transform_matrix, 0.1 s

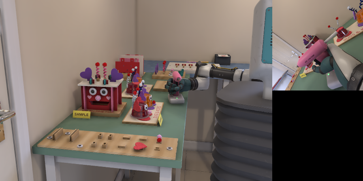R 463 -240 84, -12 99 -6, 99 13 6, 0, tips 15 21 125, 19 33 100, 5 36 103, -8 24 74, -18 33 97. Base. Camera -87 979 434, 50 -82 -27, -85 -52 0
matrix: -0.065 0.990 -0.123 0.463 0.048 0.126 0.991 -0.240 0.997 0.059 -0.055 0.084; gripper: 0.000; thumb: 0.015 0.021 0.125; index: 0.019 0.033 0.100; middle: 0.005 0.036 0.103; ring: -0.008 0.024 0.074; little: -0.018 0.033 0.097
base: 0.000 0.000 0.000

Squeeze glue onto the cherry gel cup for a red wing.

matrix: -0.065 0.990 -0.123 0.464 0.047 0.126 0.991 -0.240 0.997 0.058 -0.055 0.080; thumb: 0.014 0.021 0.125; index: 0.019 0.032 0.100; ring: -0.008 0.025 0.069; little: -0.017 0.033 0.097
